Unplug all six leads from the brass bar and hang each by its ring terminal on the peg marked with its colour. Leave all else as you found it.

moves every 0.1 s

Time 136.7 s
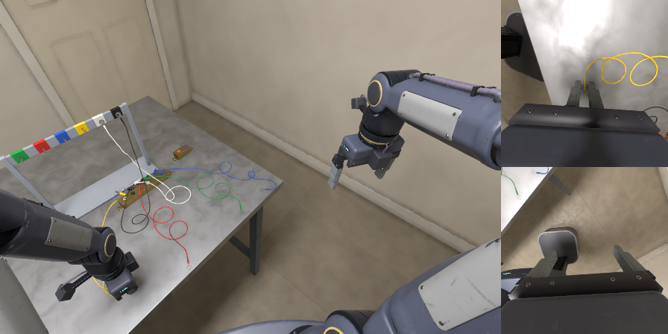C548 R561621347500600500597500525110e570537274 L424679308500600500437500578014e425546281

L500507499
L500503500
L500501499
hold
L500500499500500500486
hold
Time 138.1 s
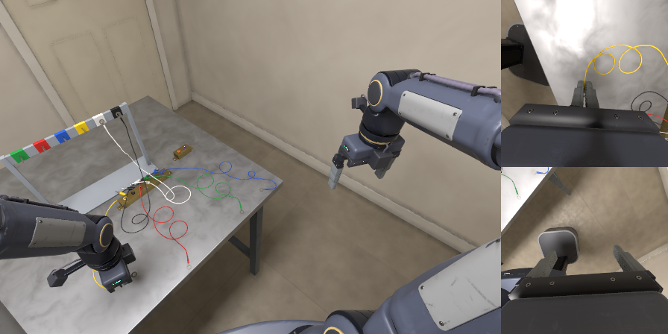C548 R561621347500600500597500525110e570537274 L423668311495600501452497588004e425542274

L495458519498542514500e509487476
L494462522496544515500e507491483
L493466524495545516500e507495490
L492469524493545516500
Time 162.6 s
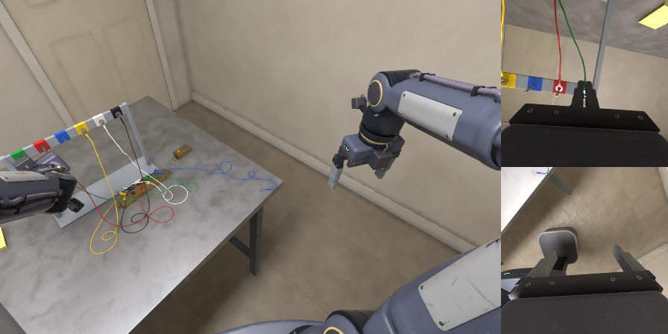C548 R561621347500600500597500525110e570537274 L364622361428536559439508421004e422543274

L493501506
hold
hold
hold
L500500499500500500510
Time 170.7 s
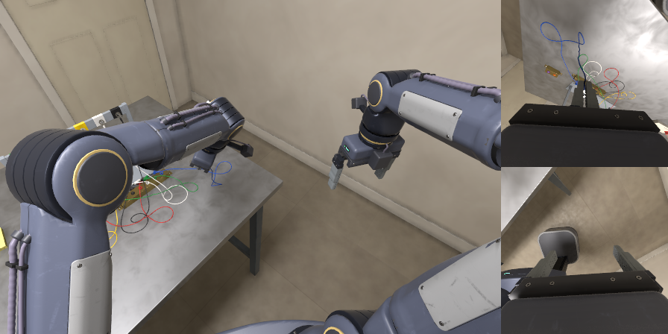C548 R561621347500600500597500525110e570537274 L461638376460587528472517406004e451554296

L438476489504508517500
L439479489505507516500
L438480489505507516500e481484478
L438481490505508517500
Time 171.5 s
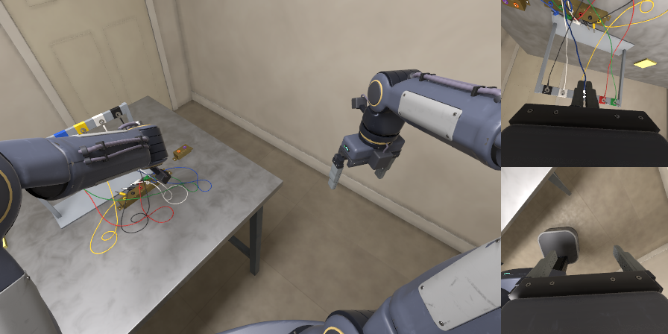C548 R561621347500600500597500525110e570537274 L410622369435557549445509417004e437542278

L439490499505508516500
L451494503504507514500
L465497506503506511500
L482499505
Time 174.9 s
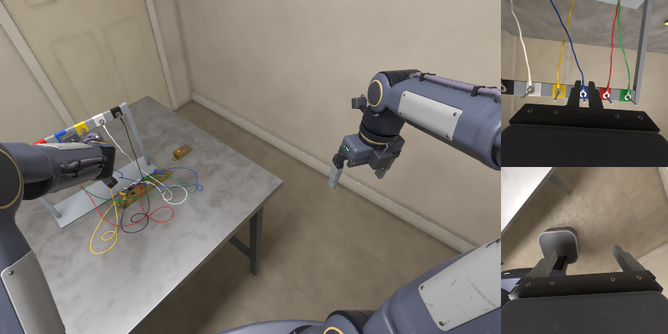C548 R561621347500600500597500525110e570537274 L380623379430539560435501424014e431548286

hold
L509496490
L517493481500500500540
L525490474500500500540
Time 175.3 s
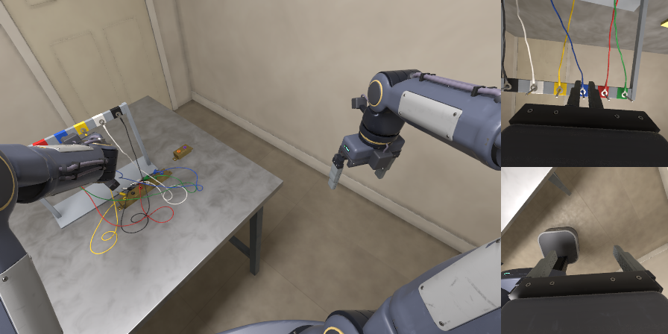C548 R561621347500600500597500525110e570537274 L384621376430539560435501424014e432545283

L528489471500500500540
L531487469500500500540
L528487470500500500540
L522489476500500500540
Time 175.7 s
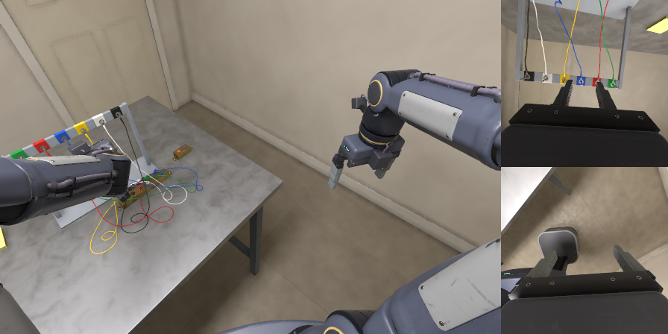C548 R561621347500600500597500525110e570537274 L395616364431539560435501424052e433539272

L516491482500500500540
L509495490500499500540
L503498496500499500529
hold
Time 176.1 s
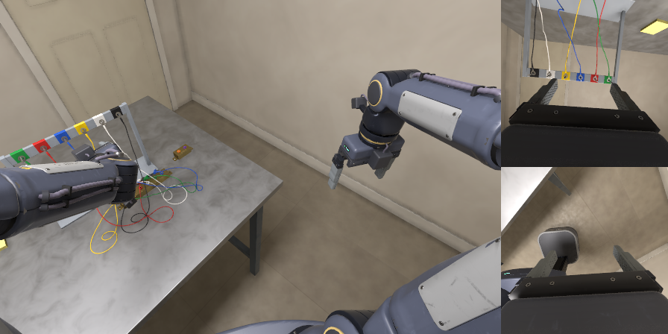C548 R561621347500600500597500525110e570537274 L400614359430539560435501424109e433538268

hold
hold
hold
hold
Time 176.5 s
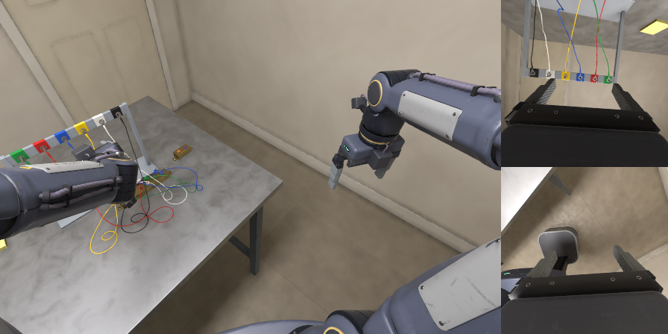C548 R561621347500600500597500525110e570537274 L400614359430539560435501424110e434538268

hold
hold
hold
hold
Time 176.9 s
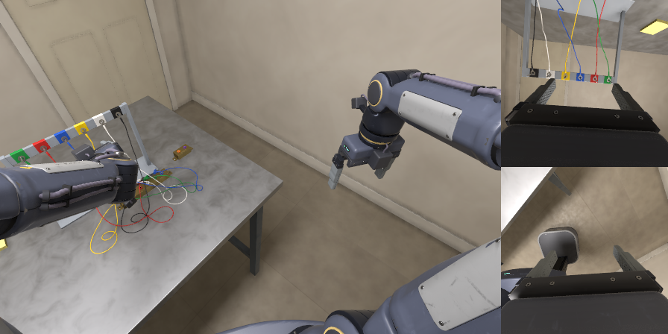C548 R561621347500600500597500525110e570537274 L400614359430539560435501424110e434538268

done
